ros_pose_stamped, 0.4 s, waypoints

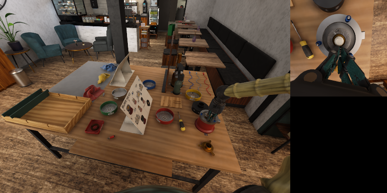R 547 -629 146, 1 0 -100, -80 -60 -1, 8. Base. Head -16 40. Camera 132 -26 819, 74 -21 -64, -27 -96 0
pose: {position: {x: 0.5475, y: -0.6292, z: 0.1462}, orientation: {x: -0.895, y: 0.446, z: -0.004, w: 0.003}}
gripper: {position: 0.0077}
base: {forward: 0.0000, left: 0.0000, turn_left: 0.000}
head: {pan: -0.278, tilt: 0.698}

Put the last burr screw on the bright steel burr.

pose: {position: {x: 0.5469, y: -0.6283, z: 0.1481}, orientation: {x: -0.895, y: 0.446, z: -0.005, w: 0.002}}
gripper: {position: 0.0000}
base: {forward: -0.0001, left: 0.0000, turn_left: 0.000}
head: {pan: -0.277, tilt: 0.697}
